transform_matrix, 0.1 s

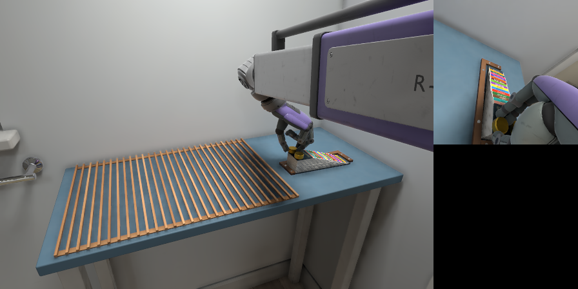R 686 -193 61, 0 0 -100, -45 -89 0, 17, tips 14 31 122, 24 63 123, 7 63 122, -8 29 64, -17 31 57. Base. Camera 147 208 396, 84 -29 -45, -33 -94 -1
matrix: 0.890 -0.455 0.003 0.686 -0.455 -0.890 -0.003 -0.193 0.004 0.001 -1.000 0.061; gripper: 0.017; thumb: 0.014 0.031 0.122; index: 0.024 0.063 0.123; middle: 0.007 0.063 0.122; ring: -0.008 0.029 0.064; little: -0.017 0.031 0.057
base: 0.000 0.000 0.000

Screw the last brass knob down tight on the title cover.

matrix: 0.891 -0.454 0.002 0.685 -0.454 -0.891 -0.003 -0.193 0.004 0.001 -1.000 0.060; gripper: 0.002; thumb: 0.018 0.046 0.117; index: 0.022 0.054 0.121; middle: 0.006 0.056 0.120
